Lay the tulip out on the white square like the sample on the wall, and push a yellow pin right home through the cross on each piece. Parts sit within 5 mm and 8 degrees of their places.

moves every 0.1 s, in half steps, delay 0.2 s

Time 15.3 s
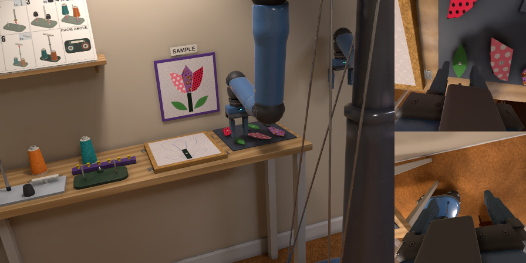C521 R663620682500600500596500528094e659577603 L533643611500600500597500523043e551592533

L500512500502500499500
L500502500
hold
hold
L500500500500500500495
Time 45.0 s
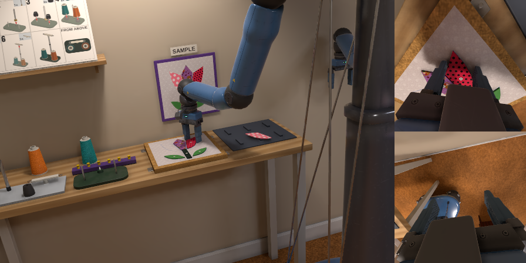C521 R663620682500600500596500528094e659577603 L484647620500600500577500436054e531583555

L502500499500500500510
hold
hold
L500500500
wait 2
L502488499
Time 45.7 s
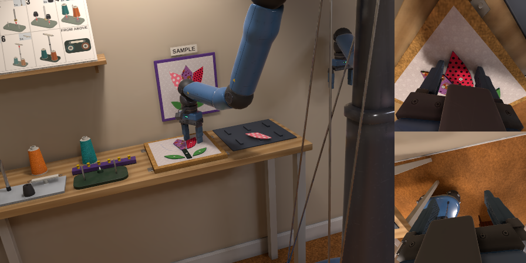C521 R663620682500600500596500528094e659577603 L484647620500600500577500436064e531583555

L504468500500498500500
L519454501500482500500
L542448503500456500500
L563458503500436500500
L575478501500426500500
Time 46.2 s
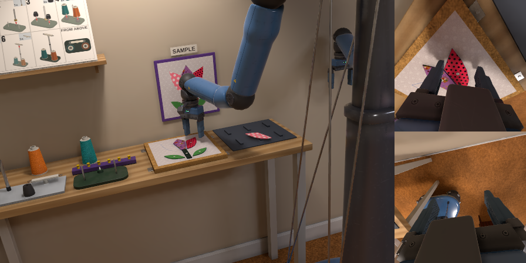C521 R663620682500600500596500528094e659577603 L489639621500600500586500449064e533585554

L581494503499424498500
L579500504499424498500
L579500504500424500500
L579500504502424499500
L581500503501422497500
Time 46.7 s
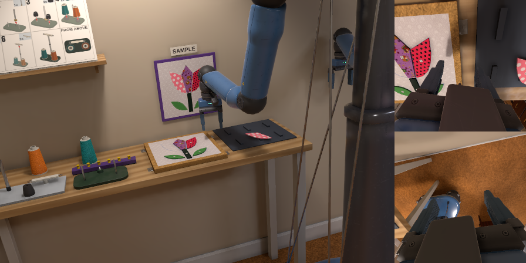C521 R663620682500600500596500528094e659577603 L508636621500600500599500510064e540587550

L581500503499422498500
L579500504500424500500
L578500502502424499500
L580500501501424497500
L581502505499424498500
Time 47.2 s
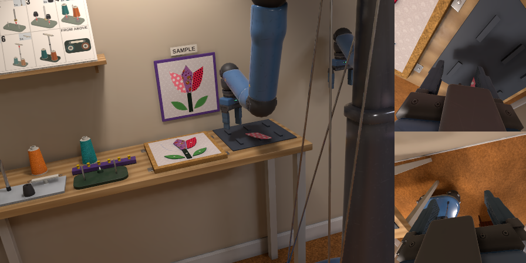C521 R663620682500600500596500528094e659577603 L530636622499600500568500574064e548589546

L572508503499438498500
L553516502500464500500
L532516501502484499500
L513508500501494497500
hold
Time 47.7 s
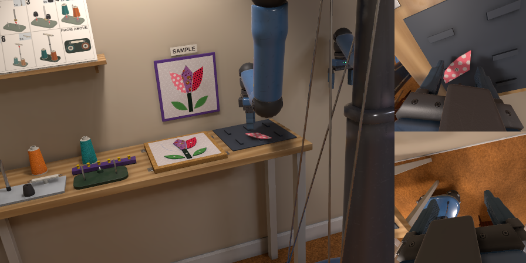C521 R663620682500600500596500528094e659577603 L548638623499600500522500598064e552590544

L500498500500500500500
hold
hold
L500510500
L500524500
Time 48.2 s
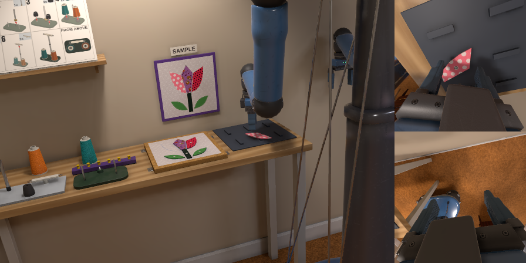C521 R663620682500600500596500528094e659577603 L549639623500600500520500598064e553590544

L500536500
L500540500
L500532500
L500522500
L500512500
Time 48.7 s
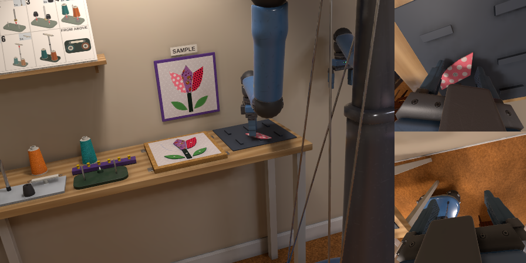C521 R663620682500600500596500528094e659577603 L549647623500600500520500598064e553590543

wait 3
L499498498500500500495
hold
L500500500
L500500500500500500495
L500500500500500500495
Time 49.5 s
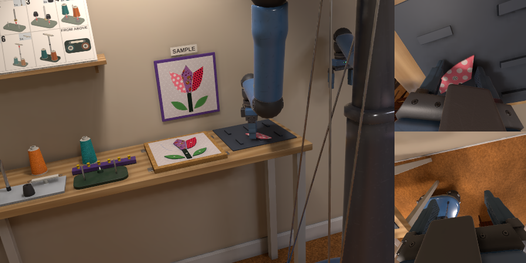C521 R663620682500600500596500528094e659577603 L549649623500600500520500598062e553590543

L500500500500500500495
L500500500500500500495
hold
L498488501500500500495
L496470500
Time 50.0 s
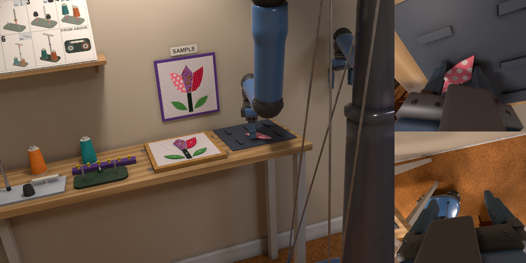C521 R663620682500600500596500528094e659577603 L549649623500600500520500598054e553590543

L476456497
L446452492500502500500
L419464488
L403484487498504501500
L395496489498504501500
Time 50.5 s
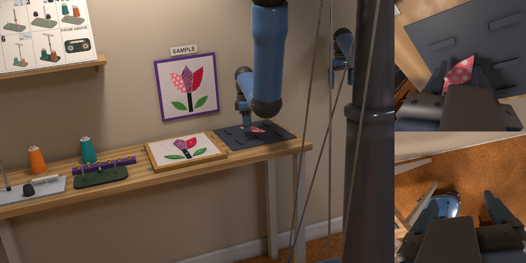C521 R663620682500600500596500528094e659577603 L541640622500600501521499598054e551590543

L394500488500504500500
L396500487501504502500
L396500487499504503500
L396500487498504501500
L395500489500504500500
